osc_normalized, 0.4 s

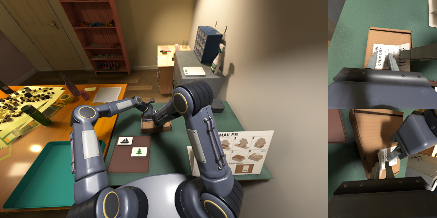R 535 -18 110, 55 0 -84, 84 1 55, 16. L 599 -10 91, 1 -62 -79, -100 -2 0, 30. Base. Head -6 48. Camera 51 -7 781, 67 -7 -74, -10 -99 0

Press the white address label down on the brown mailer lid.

[-0.065, -0.002, 0.015, 0.000, 0.000, 0.000, 0.71, 0.000, 0.000, 0.000, 0.000, 0.000, 0.000, 0.45, 0.000, 0.000, 0.000, 0.000, 0.000]
